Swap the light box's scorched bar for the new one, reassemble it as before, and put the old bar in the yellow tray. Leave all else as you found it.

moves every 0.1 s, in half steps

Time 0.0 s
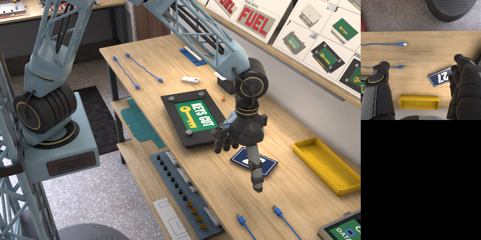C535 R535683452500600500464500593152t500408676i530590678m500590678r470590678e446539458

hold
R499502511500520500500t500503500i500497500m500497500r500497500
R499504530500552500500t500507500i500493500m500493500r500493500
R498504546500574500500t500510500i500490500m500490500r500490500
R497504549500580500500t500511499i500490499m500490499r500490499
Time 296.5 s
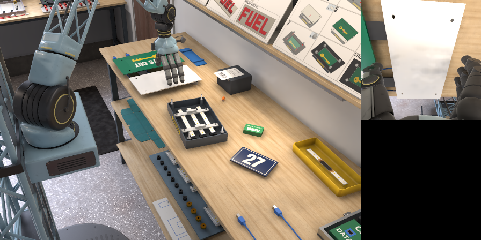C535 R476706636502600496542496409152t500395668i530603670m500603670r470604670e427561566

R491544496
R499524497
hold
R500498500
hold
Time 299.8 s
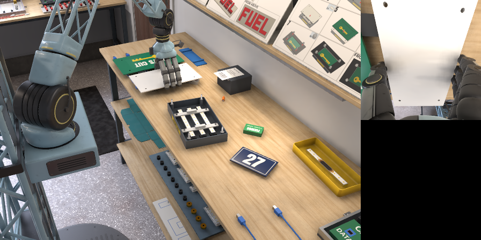C535 R475709636502600496542496409152t500405674i530595675m500595675r470595675e427562567

R501490498
R500484500
R500478500500498500500
R500470500500492500500
R499462497500488500500
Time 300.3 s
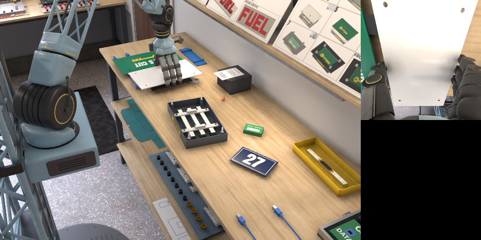C535 R475705636502600496544496410152t500405674i530595675m500595675r470595675e426559564

R501454494500484500500
R503452488500482500500
R508460479500482500500t500532509m500479507r500479507
R510472469498482499500
R516484457500480500500
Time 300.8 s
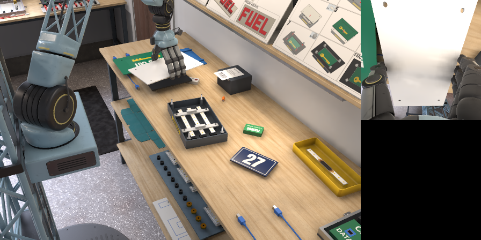C535 R477694631503600497560495420152t500405674i530595676m500595676r470595675e426553557

R520492443499478502500
R525496432499476502500
R525498428500472500500
R524498425500470500500
R525498423500470500500
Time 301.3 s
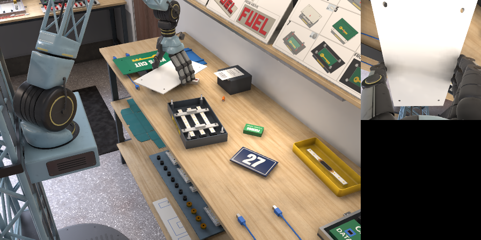C535 R483694612503600498579496438152t500405674i530595676m500595676r470595675e430547546

R528498422500472500500
R527498424498472499500
R527498424498470499500
R527498424500470500500
R527498424500472500500
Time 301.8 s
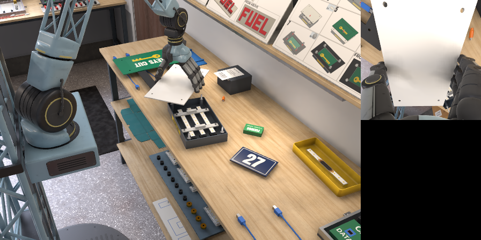C535 R491694591504600499593496463152t500405674i530595676m500595676r470595675e434542533

R527498424500472500500
R527498424500470500500
R527498424498470499500
R527498424498472499500
R526498426499472502500t500531510m500480507
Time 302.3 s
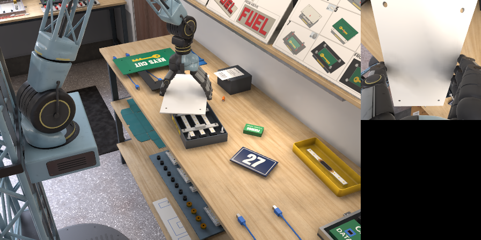C535 R499694571505600500600495491152t500405674i530595676m500595676r470595675e437538521

R527498424499472502500
R527500424500472500500
R523498433500474500500
R520500443498478499500
R515508459498482499500
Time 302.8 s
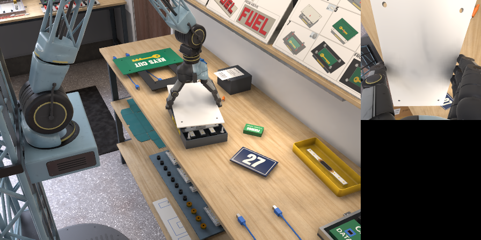C535 R505694553504600501599496516152t500404674i530593676m500593676r470593676e440537510

R509518471500486500500
R507528481500486500500
R503530488500488500500
R501518498t500534510i500483505m500482506
R500504500500498500500
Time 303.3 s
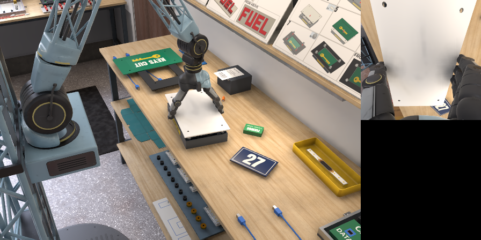C535 R506700550504600501597496526152t500404674i530593676m500594676r470593676e446539509

hold
hold
R502502501499500497500
R502506501
R500506500
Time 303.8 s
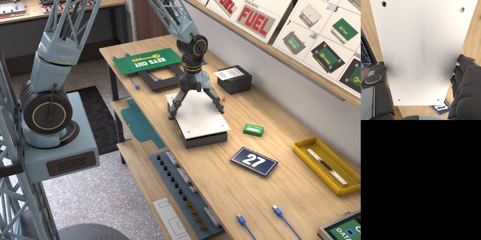C535 R507701550505600501596495526152t500404674i530594676m500594676r470594676e446539510

R500504500
R501502498
hold
hold
R502500501e507502494
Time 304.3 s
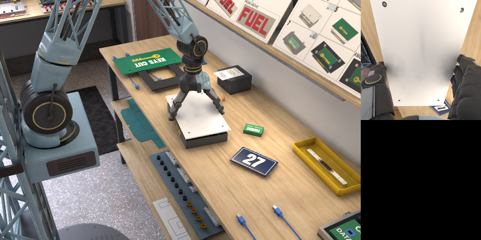C535 R507702550505600501596495526152t500404674i530593676m500594676r470594676e447539511

R499500502
R497500501
R498498499500500500500
R499498497
R502500496
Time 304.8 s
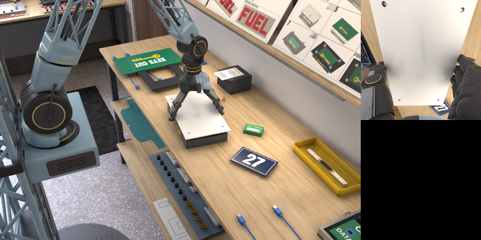C535 R507702550505600501596495527152t500404674i530593676m500594676r470594676e447540510

R503500499
R502502501
R500502500
hold
R498500499
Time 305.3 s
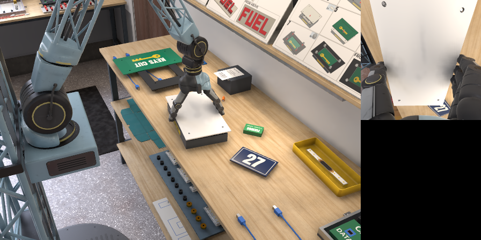C535 R507703550505600501596495527152t500404674i530593676m500594676r470594676e448540510

hold
hold
R500504500
R500510500
R500512500
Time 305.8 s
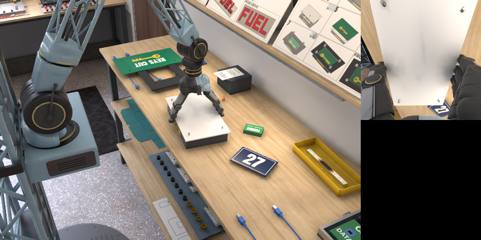C535 R507705550505600501596495527152t500404674i530594676m500594676r470594676e449541511

R500512500
R500510500
R500510500
R500506500
hold
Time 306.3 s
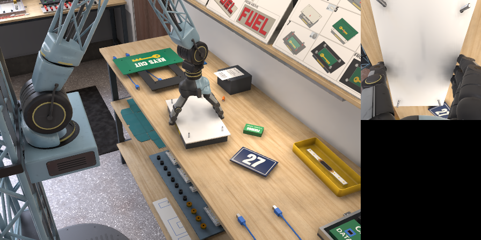C535 R507707550505600501596495527152t500404674i530593676m500594676r470594676e451542512

hold
R500502500t500517507i500492504m500491504r500490504
Rt500499500i500500501m500500501r500500501
Ri500501500m500501500r500501500
Ri500500499m500500499r500500499
Rt500501501i500500499m500500499r500500499
Rt500501500i500501499m500501499r500501499
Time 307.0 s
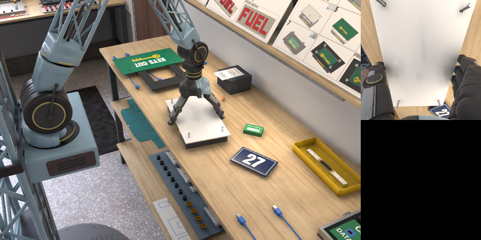C535 R507708550504600501596496527152t500400672i530595675m500596675r470596675e451542512

Rt500497497i500505496m500505496r500505496
Rt500491493i500512492m500510493r500511492
Rt500490493i500511493m500509494r500510493
Rt500494496i500507496m500505497r500507496
R498484499t500499499i500501499r500501500
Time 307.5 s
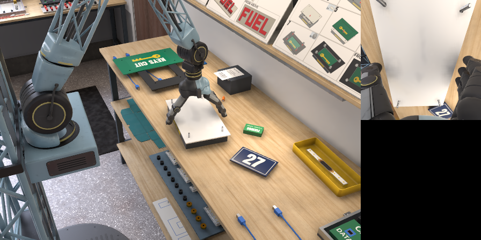C535 R507707550505600501596495527152t500393666i530606668m500605669r470606668e451542512

R498458499t500501501i500499501m500499501r500499502
R499438502500504500500t500495496i500505496m500505496r500505496
R499432506500510500500t500494495m500506495r500505496
R492448525499514502500
R481474553499518502500i500502499
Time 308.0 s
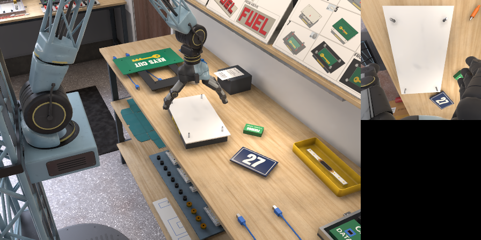C535 R505693554505600501598495518152t500388663i530611664m500610665r470610665e441536508

R474494583499524502500
R467500606501528503500t500499500
R463500615501532503500
R461498619500532500500
R461500619500532500500
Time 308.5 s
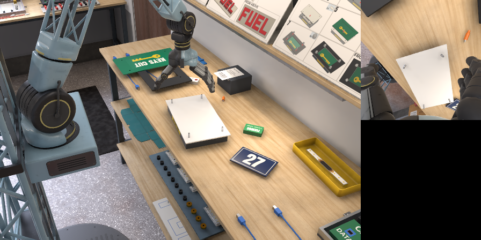C535 R496693583504600499599496490152t500387662i530611665m500610664r470610664e438539523

R461500619502530501500
R462500617501530503500
R464500618501532503500
R463500620502532501500
R461500619502530501500
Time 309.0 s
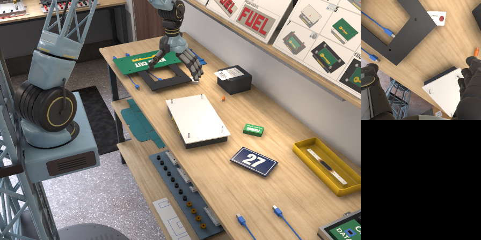C535 R485693616502600498592497460152t500387662i530611665m500610664r470610664e435547542

R462500617502530501500
R462500617502532501500e488538563
R462500617503532499500
R462500617503530499500
R461500619502530501500
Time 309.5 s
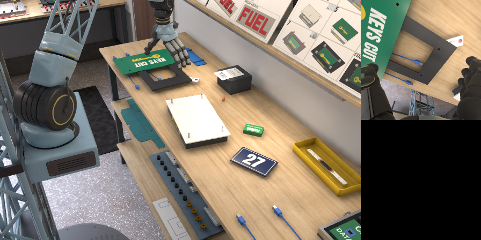C535 R475692644501600498577498437152t500387662i530611665m500610664r470610664e430558561

R463500620504532502500
R464500618504532502500
R462500617502530501500
R464500613503530499500
R465500605503528499500
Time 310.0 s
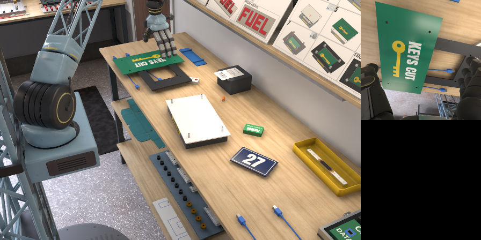C535 R464692680500600499552499415152t500387662i530611665m500610664r470610664e424575580

R474506583503524499500
R484522552502518501500
R492524525504510502500
R498512508
R500500500503500499500
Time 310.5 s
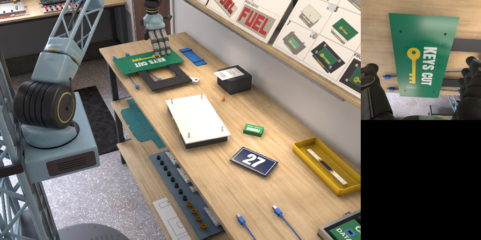C535 R460696690500600500542500409152t500387662i530611665m500610664r470610664e421586588

R501500498
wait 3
R501498498
hold
hold
R501500498
hold
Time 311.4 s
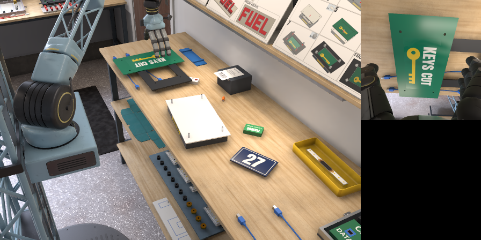C535 R460696690500600500542500409152t500387662i530611665m500610664r470610664e421586588

R498502499
R486518493498500499500
R470536488495500497500
R462554486495502497500
R463566485495502497500
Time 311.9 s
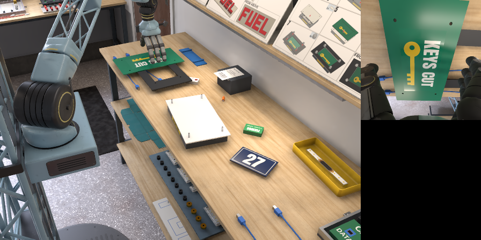C535 R454705687501600497541497409152t500387662i530611665m500610664r470610664e418587590

R477562489
R491546496
R500522500
R501508498
hold
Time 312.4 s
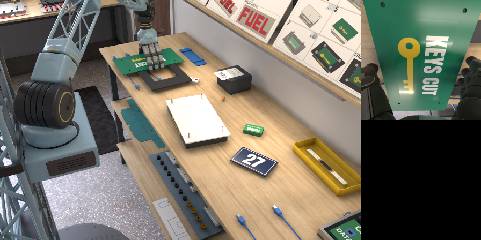C535 R452714686502600496541496409152t500387662i530611665m500610664r470610664e416591592

hold
Rt500504503i500496503m500500501r500498502
Rt500507505i500493505m500496503r500495504
Rt500510507i500490507m500492506r500492506
Rt500511508i500489508m500489508r500489508
Rt500510507i500495504m500489508r500489508
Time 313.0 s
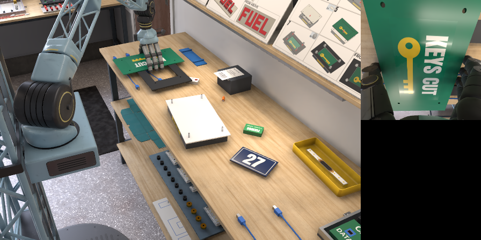C535 R452714686502600496541496409152t500395668i530603670m500604669r470604670e416590592

Rt500502501i500498501m500501499r500499500
R498502499t500509504i500494502m500499500r500497501
Rt500517507i500490504m500495501r500493502
Rt500519509i500488505m500492504r500490504
Rt500519508i500487506m500490504r500489505
Rt500518508i500486506r500489505
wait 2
R500500500
R500498500
R500496500
R500494500
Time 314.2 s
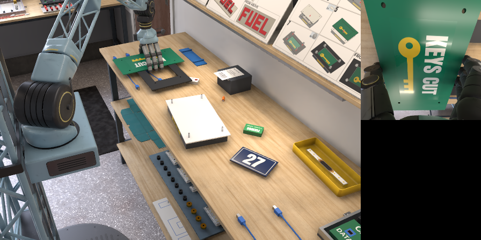C535 R452714686502600496541496409152t500398669i530602671m500602670r470603670e416590592

R500490500
R500486500
R501486498
R501488498
R500492500
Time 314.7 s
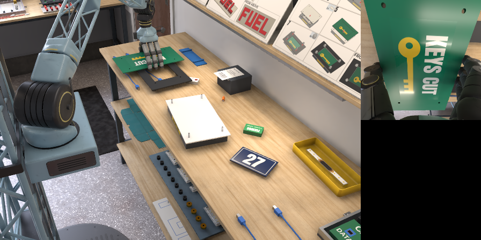C535 R452711686502600496541496409152t500397669i530602671m500602670r470602670e416589591

R500494500
hold
hold
R500494500
R500490500
R500482500
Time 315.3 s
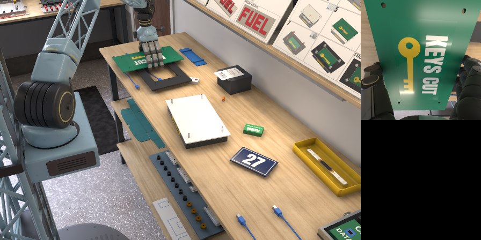C535 R452710686502600496541496409152t500397669i530602671m500602670r470602670e416589591

R501476498
R501468498500496500500t500517508m500490505
R499460497500492500500
R500454496500488500500
R503454488500488500500
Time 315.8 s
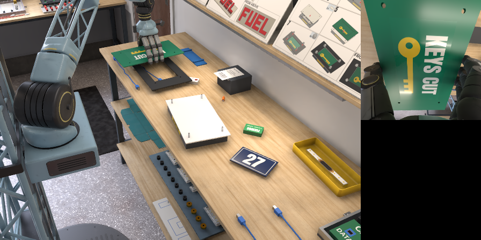C535 R452702686502600496546496411152t500397669i530602671m500602670r470602671e416584588

R509460480500488500500
R513472468497488501500e514470476
R517484455497488501500
R522494444500486500500
R522494440500484500500
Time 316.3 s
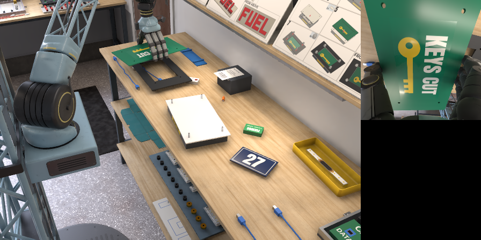C535 R455696678503600496556495417152t500397669i530602671m500602670r470602671e418575581

R524494436500484500500
R526498437500484500500
R523498438500484500500
R523496438498484499500
R524496436498484499500
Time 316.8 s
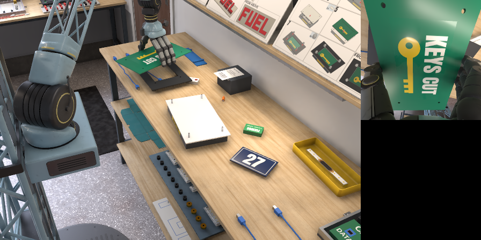C535 R463695659504600497569495428152t500397669i530602671m500602670r470602671e422564571

R526498437498484499500
R524498436500484500500
R523498438500484500500
R523496438500484500500
R526496437497484501500
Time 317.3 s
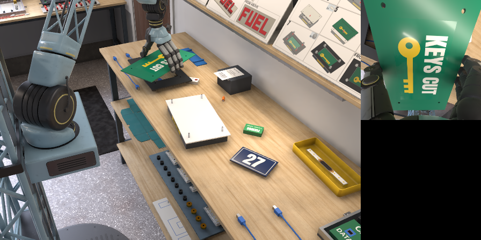C535 R470695642504600498580495440152t500397669i530602671m500602670r470602671e426556561

R524498436497484501500
R526498437500484500500
R523496438500484500500
R523496438500484500500
R523498438498484499500t500516508
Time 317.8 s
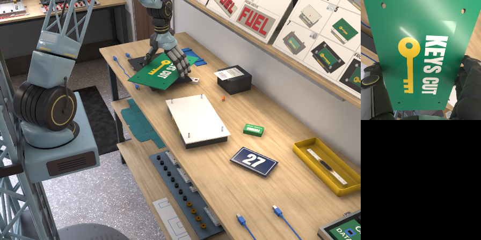C535 R476695625504600498588495454152t500397669i530602671m500602670r470602671e429550551

R526498437498484499500
R526498437500484500500
R524498436500484500500
R524496436500484500500
R523498438498484499500
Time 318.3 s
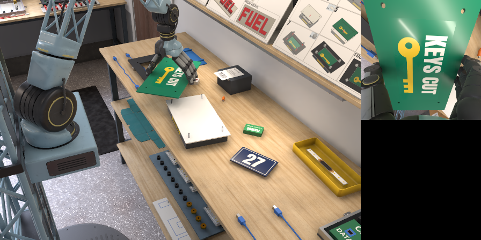C535 R483695608505600499595495468152t500396669i530601671m500601671r470601671e433545541

R525498439498484499500e517486459
R523498438500484500500e518488458
R526498437500484500500e512486461
R524496436500484500500e510488465
R523498438499484502500
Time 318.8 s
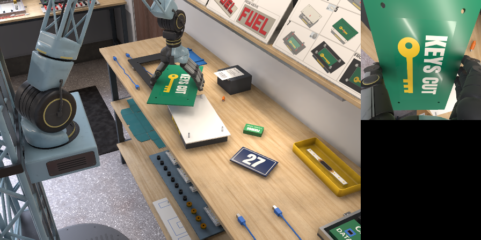C535 R490695591505600500599495484152t500396669i530601671m500601671r470601671e436541530

R524498436500484500500
R526498437498484499500
R525496439498484499500
R523498438500484500500
R524498436500484500500
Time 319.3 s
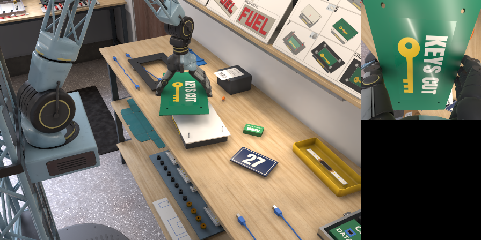C535 R497695575505600501600495500152t500396669i530601671m500601671r470601671e439539520

R524498436500484500500
R525498439500484500500
R523498438498484499500
R522498440498486499500
R521500446500486500500
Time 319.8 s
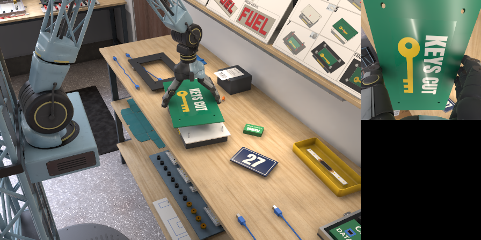C535 R503695558505600501599494516152t500396669i530601671m500601671r470601671e441537511

R519508456500488500500
R514516467500490500500
R507526481500492500500
R502528490500492500500
R501518498
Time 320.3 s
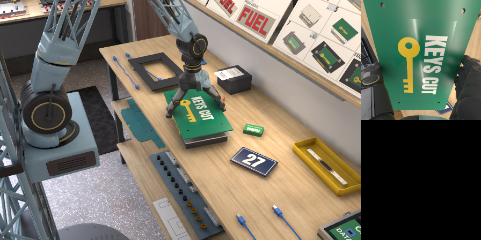C535 R506700550505600502597495525152t500396669i530601671m500601671r470601671e446539508

R500506500
hold
hold
R500502500499498497500
R500504500
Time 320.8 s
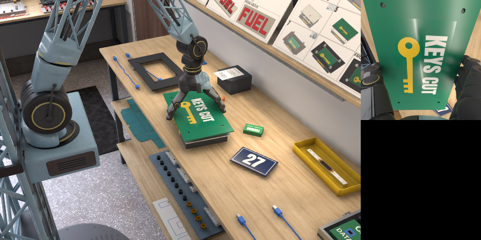C535 R507702550506600502596494527152t500396669i530601671m500601671r470601671e447539509

R500504500501500498500
R501504498
R499504497
hold
R501504498t500518508i500487506m500492504r500492504
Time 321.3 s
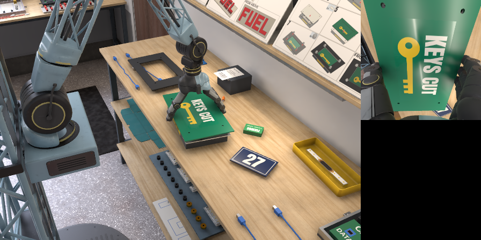C535 R507703550506600502596494527152t500396669i530601671m500601671r470601671e448540509

R502504501
R499504502
R497502501
R498502499
R499504497
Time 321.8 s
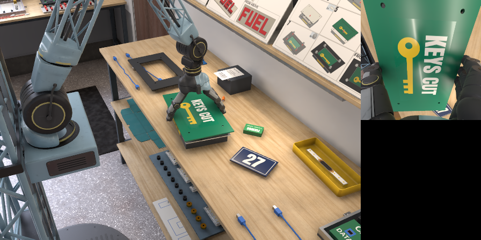C535 R507703550505600502596494527152t500396668i530601672m500601671r470602671e448540509

hold
R501504498
R501506498
R500508500
hold
hold
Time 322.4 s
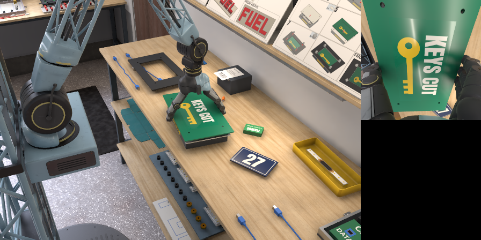C535 R507703550505600502596495527152t500396668i530601672m500601671r470602671e448540509

R500500500
R500496500503500495500
hold
R500502500
R501504498
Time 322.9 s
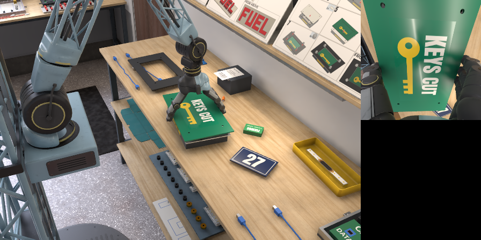C535 R507703550506600503596494527152t500396668i530601672m500601671r470601671e448540509

R502504496
R504504497
hold
R504504502
R503504504
